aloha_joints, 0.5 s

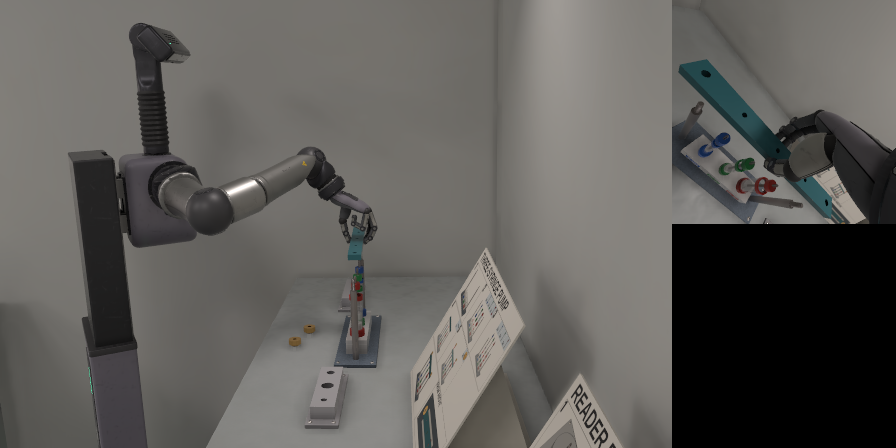R joints 108 95 85 126 -115 -82 59, 421 -348 243, 0 0 -100, 88 -48 0, 23, tips 12 21 104, 20 56 105, 5 57 105, -8 36 47. Torso joints 809. Base. Camera -210 -1714 604, 38 90 -21, 92 -40 -4
[1.877, 1.667, 1.484, 2.205, -2.016, -1.431, 1.033, 0.29, 0.012, 0.021, 0.104, 0.020, 0.056, 0.105, 0.005, 0.057, 0.105, -0.008, 0.036, 0.047, 0.809, 0.000, 0.000, 0.000]

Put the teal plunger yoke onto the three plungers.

[1.878, 1.665, 1.485, 2.206, -2.014, -1.434, 1.033, 0.11, 0.014, 0.035, 0.101, 0.019, 0.049, 0.103, 0.005, 0.051, 0.103, -0.008, 0.036, 0.047, 0.809, 0.000, -0.002, 0.000]
